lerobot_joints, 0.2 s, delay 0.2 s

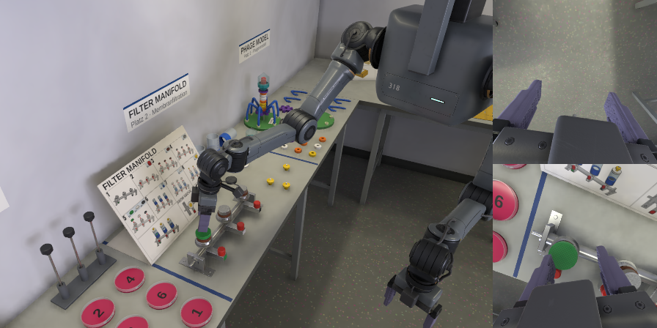R joints 40 5 -5 57 -2 -88 39, 679 -284 138, 16 -11 -98, -58 -82 0, 63. L joints 1 1 2 100 6 -101 -8, 439 275 62, 0 0 -100, 0 -100 0, 94. Torso joints 525. Base. Camera 1116 437 904, -54 -63 -56, -76 65 0
{"right_j1.pos": 40.2, "right_j2.pos": 4.6, "right_j3.pos": -5.2, "right_j4.pos": 57.1, "right_j5.pos": -2.1, "right_j6.pos": -87.8, "right_j7.pos": 38.8, "right_grip.pos": 67, "left_j1.pos": 1.2, "left_j2.pos": 1.1, "left_j3.pos": 2.2, "left_j4.pos": 100.1, "left_j5.pos": 5.6, "left_j6.pos": -101.4, "left_j7.pos": -7.7, "left_grip.pos": 100, "t1.pos": 524.7, "forward.pos": 0.0, "left.pos": 0.0, "turn_left.pos": 0.0}

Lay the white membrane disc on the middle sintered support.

{"right_j1.pos": 26.2, "right_j2.pos": 7.8, "right_j3.pos": 1.7, "right_j4.pos": 79.6, "right_j5.pos": -1.1, "right_j6.pos": -97.4, "right_j7.pos": 38.1, "right_grip.pos": 67, "left_j1.pos": 1.1, "left_j2.pos": 1.2, "left_j3.pos": 2.1, "left_j4.pos": 100.2, "left_j5.pos": 5.6, "left_j6.pos": -101.4, "left_j7.pos": -7.7, "left_grip.pos": 100, "t1.pos": 524.7, "forward.pos": 0.0, "left.pos": 0.0, "turn_left.pos": 0.0}
